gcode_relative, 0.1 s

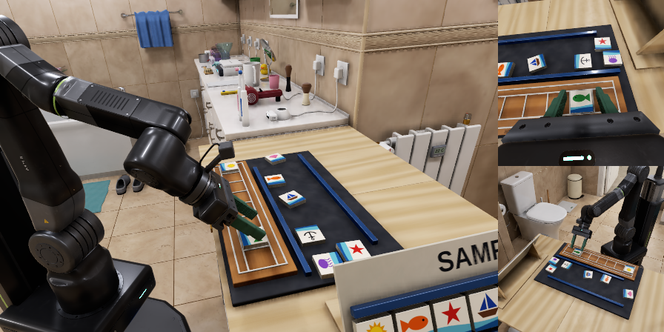R 519 31 66, 61 33 -72, 47 -88 0, 56. Base. Camera 663 -418 430, -28 85 -45, 96 28 -6

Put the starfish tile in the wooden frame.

G91 G1 X19.1 Y1.4 Z6.2 A0.0 B0.0 C-0.2 S55.9
